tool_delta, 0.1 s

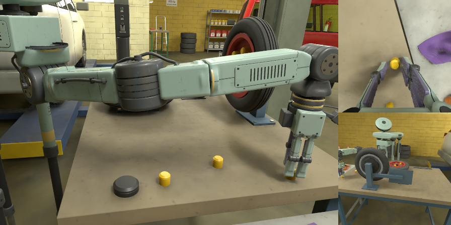R 307 319 515, 0 100 0, -14 0 -99, 38. Base. Camera 357, 1 35 93, 100 -3 0

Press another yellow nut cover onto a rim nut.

R500500508 B500500500
